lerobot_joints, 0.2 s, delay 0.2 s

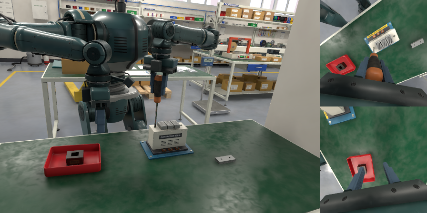R joints 93 66 -98 112 -91 85 -24, 418 -305 183, 0 0 -100, 94 -35 0, 52. L joints 93 4 -86 90 -86 94 -158, 397 -66 249, -1 0 -100, 90 43 -1, 29. Torso joints 457. Base. Camera 960 -567 470, -69 63 -35, 65 75 8
{"right_j1.pos": 93.3, "right_j2.pos": 66.2, "right_j3.pos": -97.9, "right_j4.pos": 111.7, "right_j5.pos": -90.6, "right_j6.pos": 84.6, "right_j7.pos": -24.0, "right_grip.pos": 47, "left_j1.pos": 93.3, "left_j2.pos": 4.1, "left_j3.pos": -85.6, "left_j4.pos": 90.3, "left_j5.pos": -86.3, "left_j6.pos": 94.5, "left_j7.pos": -157.9, "left_grip.pos": 27, "t1.pos": 457.3, "forward.pos": 0.0, "left.pos": 0.0, "turn_left.pos": 0.0}

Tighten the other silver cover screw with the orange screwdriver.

{"right_j1.pos": 93.3, "right_j2.pos": 66.2, "right_j3.pos": -97.9, "right_j4.pos": 111.7, "right_j5.pos": -90.6, "right_j6.pos": 84.6, "right_j7.pos": -24.0, "right_grip.pos": 47, "left_j1.pos": 94.1, "left_j2.pos": 4.2, "left_j3.pos": -85.5, "left_j4.pos": 90.4, "left_j5.pos": -85.6, "left_j6.pos": 94.5, "left_j7.pos": -138.3, "left_grip.pos": 1, "t1.pos": 457.3, "forward.pos": -0.1, "left.pos": 0.0, "turn_left.pos": 0.0}
